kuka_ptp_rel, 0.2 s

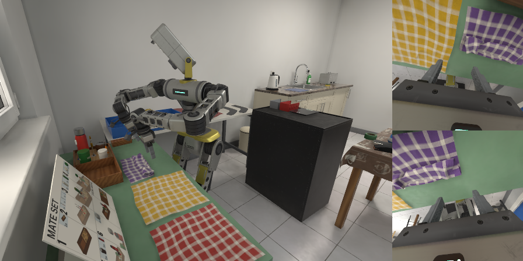R joints 57 65 -70 124 -87 94 78, 280 -227 141, -32 12 -94, -34 -94 0, 69. L joints 76 16 -87 97 86 -95 61, 365 16 142, -16 6 -98, -34 -94 0, 69. Torso joints 424. Base. Camera 902 746 592, -73 -58 -35, -62 78 -1

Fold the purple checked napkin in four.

R: PTP_REL {A1 -0.06, A2 -0.17, A3 -0.18, A4 0.09, A5 -2.06, A6 -0.61, A7 0.13}
L: PTP_REL {A1 -0.15, A2 -0.81, A3 -0.32, A4 -1.07, A5 -1.30, A6 0.84, A7 -0.30}
